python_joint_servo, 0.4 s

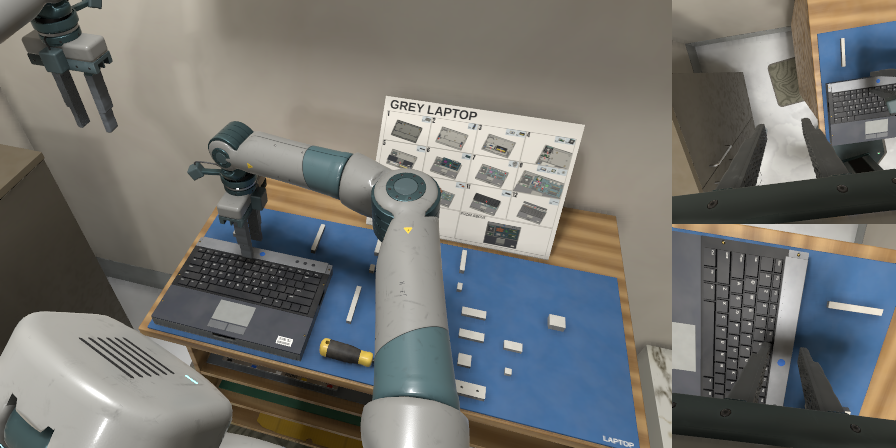R joints 95 4 -95 74 -84 88 -10, 654 65 886, -1 0 -100, 98 -19 -1, 40. L joints 125 33 -112 60 116 -103 14, 702 337 1151, -1 0 -100, -19 -98 0, 50. Torso joints 606. Base. Camera -56 -180 1696, 69 6 -72, 8 -100 0
right.servo_j([1.667, 0.074, -1.651, 1.285, -1.459, 1.530, -0.175])
right.gripper.move(0.040)
left.servo_j([2.174, 0.568, -1.948, 1.044, 2.019, -1.796, 0.237])
left.gripper.move(0.050)
torso.move(0.606)
base.move(0.000, 0.000, 0.000)

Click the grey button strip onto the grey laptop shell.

right.servo_j([1.793, 0.221, -1.574, 1.547, -1.356, 1.622, -0.048])
right.gripper.move(0.070)
left.servo_j([2.176, 0.570, -1.947, 1.049, 2.020, -1.796, 0.240])
